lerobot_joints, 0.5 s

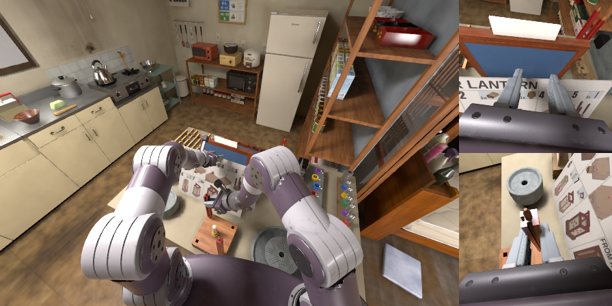R joints -36 38 24 108 134 43 9, 374 173 979, 19 74 -64, 97 -26 -1, 20. L joints 9 6 70 67 114 28 44, 593 181 1052, 75 -31 -59, -38 -93 0, 42. Torso joints 792. Base. Camera 20 15 1671, 69 13 -71, 18 -98 0
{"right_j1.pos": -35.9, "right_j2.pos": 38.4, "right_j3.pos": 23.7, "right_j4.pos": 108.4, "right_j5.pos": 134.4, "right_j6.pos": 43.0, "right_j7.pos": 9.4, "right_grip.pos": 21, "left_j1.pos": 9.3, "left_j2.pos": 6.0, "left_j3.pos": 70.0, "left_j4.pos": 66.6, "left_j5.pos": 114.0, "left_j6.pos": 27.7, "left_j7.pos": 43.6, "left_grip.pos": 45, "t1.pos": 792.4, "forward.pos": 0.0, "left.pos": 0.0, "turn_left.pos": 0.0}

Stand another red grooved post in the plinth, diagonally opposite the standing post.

{"right_j1.pos": -36.0, "right_j2.pos": 43.0, "right_j3.pos": 25.2, "right_j4.pos": 104.7, "right_j5.pos": 135.7, "right_j6.pos": 44.1, "right_j7.pos": 6.9, "right_grip.pos": 16, "left_j1.pos": 9.3, "left_j2.pos": 6.2, "left_j3.pos": 69.7, "left_j4.pos": 66.6, "left_j5.pos": 113.8, "left_j6.pos": 27.7, "left_j7.pos": 43.8, "left_grip.pos": 45, "t1.pos": 791.8, "forward.pos": -0.2, "left.pos": 0.0, "turn_left.pos": 0.0}
